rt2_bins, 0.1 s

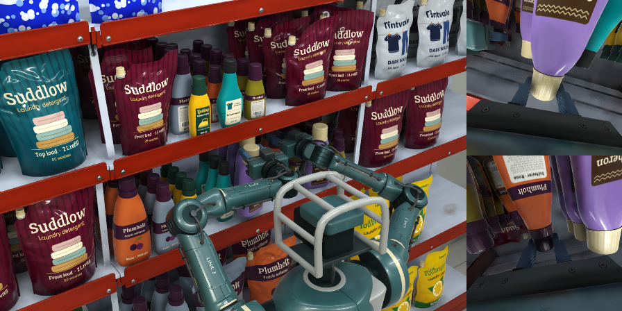R 595 -280 1224, 99 9 -5, -9 100 0, 31. L 467 -96 1281, 99 -16 0, 16 99 -1, 46. Base. Camera -830 854 2121, 73 -50 -47, -56 -83 0

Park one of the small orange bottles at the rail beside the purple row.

0 108 123 134 128 128 123 255 141 113 129 128 127 119 170 128 128 128
